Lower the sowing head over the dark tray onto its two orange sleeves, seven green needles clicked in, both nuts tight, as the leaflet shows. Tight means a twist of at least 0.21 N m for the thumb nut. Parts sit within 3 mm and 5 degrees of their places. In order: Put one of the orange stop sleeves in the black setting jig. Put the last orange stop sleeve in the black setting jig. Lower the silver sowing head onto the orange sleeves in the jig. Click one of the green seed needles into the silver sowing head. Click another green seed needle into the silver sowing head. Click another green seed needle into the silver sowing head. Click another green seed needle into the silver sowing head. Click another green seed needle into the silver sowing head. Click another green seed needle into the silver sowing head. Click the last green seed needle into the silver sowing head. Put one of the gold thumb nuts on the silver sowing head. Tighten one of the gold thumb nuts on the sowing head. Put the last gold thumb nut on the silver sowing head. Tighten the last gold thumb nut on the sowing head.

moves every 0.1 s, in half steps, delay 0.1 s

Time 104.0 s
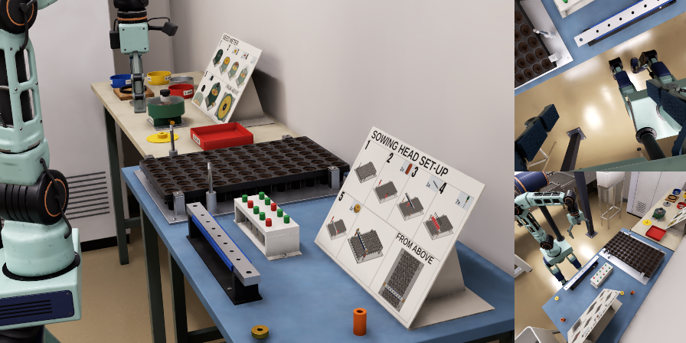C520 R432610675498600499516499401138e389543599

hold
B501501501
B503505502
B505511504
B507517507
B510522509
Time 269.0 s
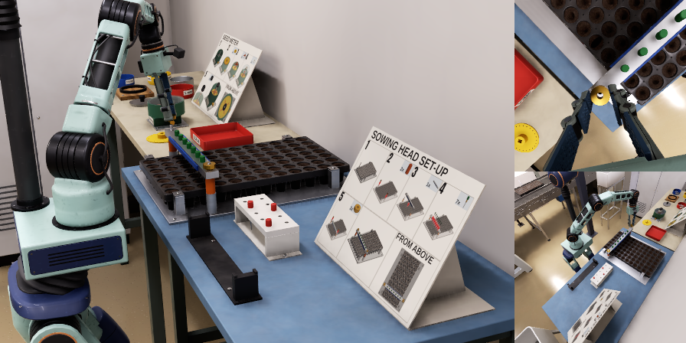C520 R433653807516599497485500401031e419569721

R500520500e502502502
R500516500e502504504
R500514500e502504504
R500508500e502502502
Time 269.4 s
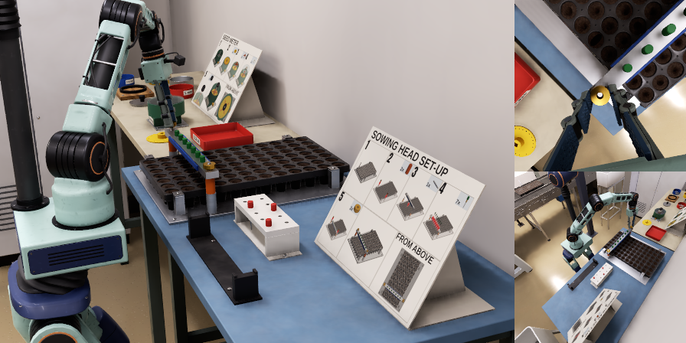C520 R433657807516599497484500401031e419570722

hold
hold
R498500498500500500513
hold
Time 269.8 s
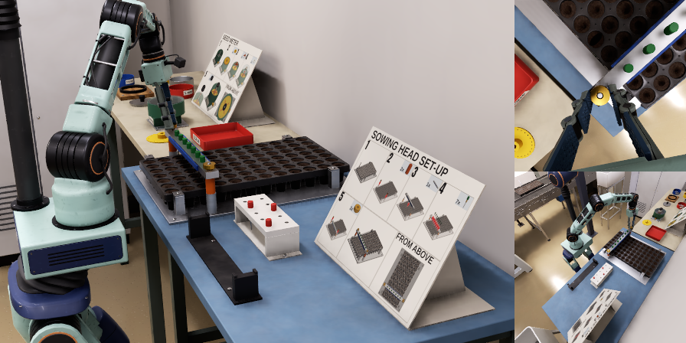C520 R433658807516599497484500401031e419570722

R500500500
hold
R502500500500500502500
R502500500501500506500
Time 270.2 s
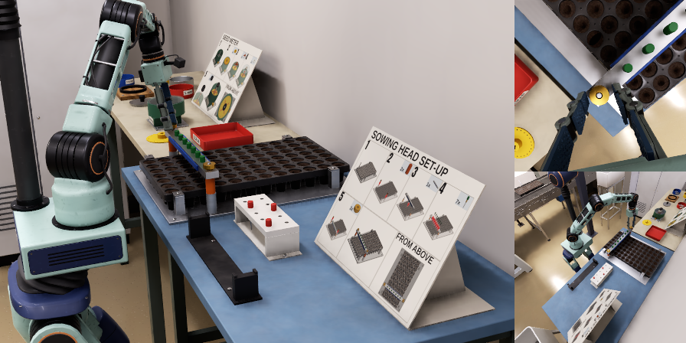C520 R433658806516599497485500401044e420570722

R502500500503500512500
R502500500502500518500
R502500498502500518500
R502502498502500516500
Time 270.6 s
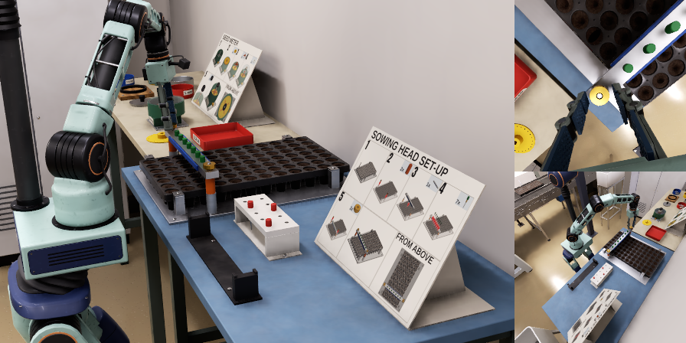C520 R434657807505600498484499401044e424570721

hold
hold
R500500500500500502500
hold
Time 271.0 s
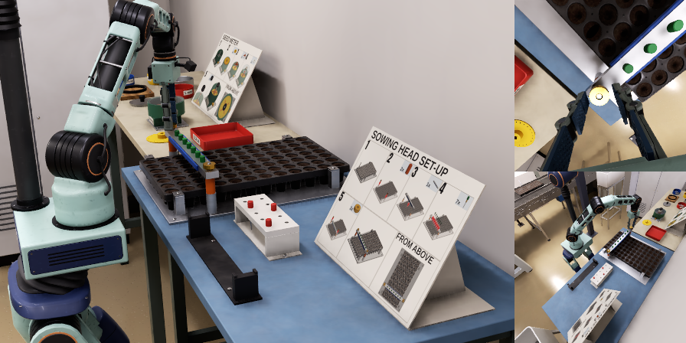C520 R434658806500600499485499401044e426571720

hold
hold
R500500500500474498500
R500500500500442498500
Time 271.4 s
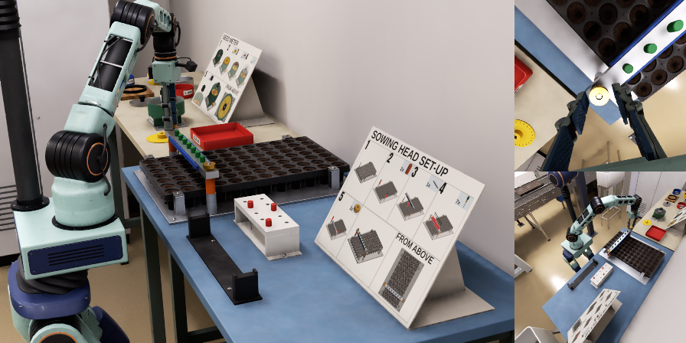C520 R434658806499600499485499401044e426571720

R500500500498416500500
R500500500498400500500
R500500500498394500500
R500500500498392500500e527510497
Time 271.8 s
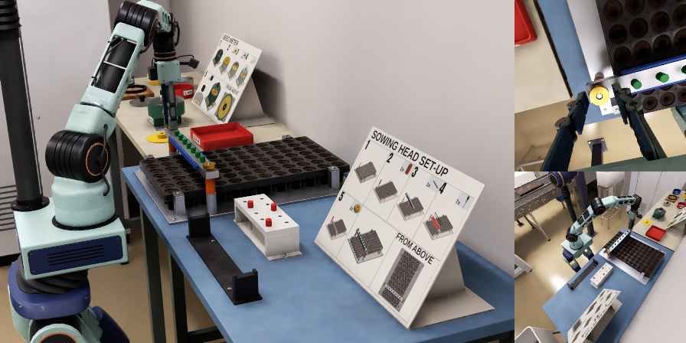C520 R434657806500600499552499414044e430572720

R500502500498392500500
R502502500498392500500
R500500500498392500500
R500500500498392500500
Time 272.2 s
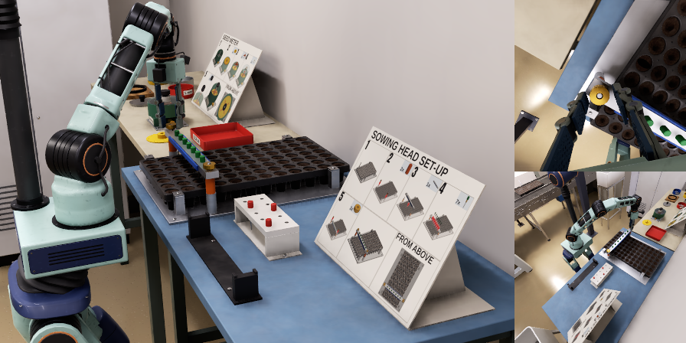C520 R434658806501600499598499481044e435574720

R500500500500392500500e525514495
R500502500500392500500
R500502500498390500500
R498500500498392500500
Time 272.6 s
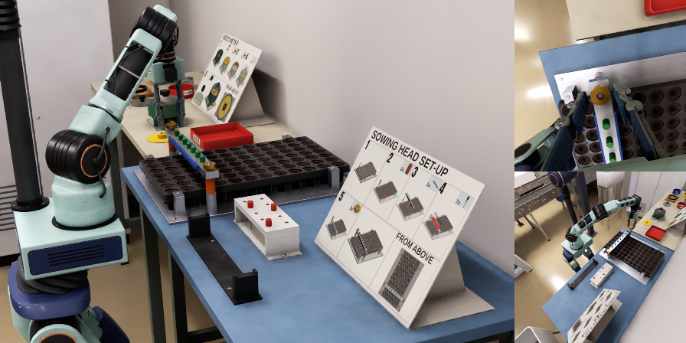C520 R434658806501600500580499560044e440577719

R500500500498394500500
R502500500498392498500e526518499
R500502500498394498500
R500502500498390500500
